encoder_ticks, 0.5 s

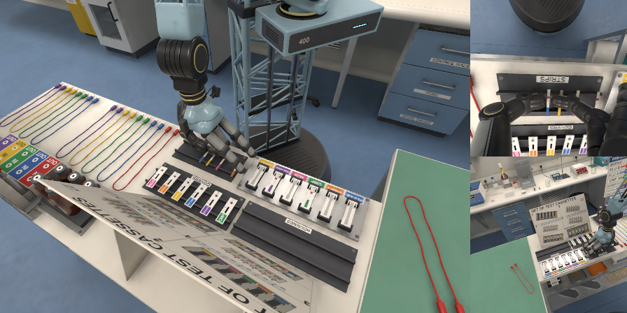R joints 77 36 17 127 -18 20 -83, 317 -436 17, 6 4 -100, 80 60 7, 6, tips 0 -16 157, 30 125 157, 0 14 160, -30 124 157. Torso joints 523. Camera 818 -538 565, -62 22 -75, 40 92 -5
2919,2454,2245,3492,1845,2273,1109,6,0,-16,157,30,125,157,0,14,160,-30,124,157,523

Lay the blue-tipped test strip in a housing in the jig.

2920,2455,2246,3492,1846,2272,1108,0,0,-11,158,30,124,157,0,8,160,-30,124,157,523
